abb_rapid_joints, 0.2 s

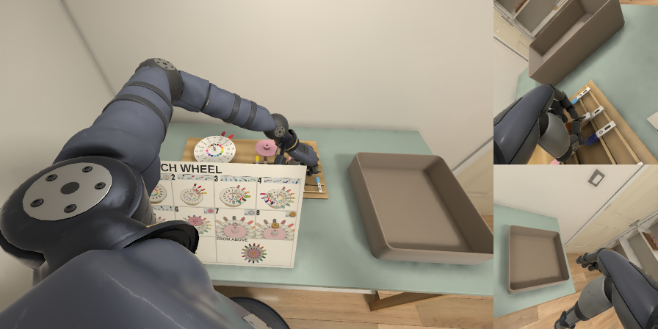R joints 103 52 -71 122 78 -98 67, 475 -183 417, 0 0 -100, 100 0 0, 96, tips 15 -12 123, 21 106 124, 4 106 125, -13 107 122, -28 104 102. L joints 80 51 -113 90 103 -23 -28, 551 207 45, 2 -2 -100, -58 82 -2, 0, tips 17 -35 106, 19 -55 108, 6 -43 70, -10 -41 62, -21 -39 57. Torso joints 721. Base. Head 43 51. Camera 106 51 647, 46 42 -78, 68 -74 0
T_ROB_R: MoveAbsJ [103.1,51.8,-70.5,121.9,77.8,-97.8,66.8], vmax, fine, tool0;
T_ROB_R: g_MoveTo 96.0;
T_ROB_R: Set_thumb [14.9,-12.0,123.1];
T_ROB_R: Set_index [21.1,105.6,124.2];
T_ROB_R: Set_middle [3.9,106.3,125.3];
T_ROB_R: Set_ring [-12.5,106.7,121.6];
T_ROB_R: Set_little [-28.1,104.4,102.2];
T_ROB_L: MoveAbsJ [80.5,50.6,-113.2,89.6,102.6,-23.2,-27.9], vmax, fine, tool0;
T_ROB_L: g_MoveTo 0.0;
T_ROB_L: Set_thumb [17.2,-35.2,106.1];
T_ROB_L: Set_index [18.6,-55.0,108.3];
T_ROB_L: Set_middle [6.0,-43.5,70.4];
T_ROB_L: Set_ring [-9.8,-41.1,62.2];
T_ROB_L: Set_little [-21.4,-39.4,56.7];
Set_torso [721.3];
Set_base [0.0,0.0,0.0];
Set_head [42.5,51.4];

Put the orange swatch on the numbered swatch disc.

T_ROB_L: MoveAbsJ [76.1,55.0,-105.3,87.6,112.8,-31.4,-47.3], vmax, fine, tool0;
T_ROB_L: Set_thumb [17.3,-36.7,105.4];
T_ROB_L: Set_index [18.7,-53.6,106.9];
T_ROB_L: Set_middle [5.9,-43.4,70.2];
T_ROB_L: Set_ring [-9.9,-40.8,62.4];
T_ROB_L: Set_little [-20.9,-39.4,57.0];
Set_head [42.4,51.3];
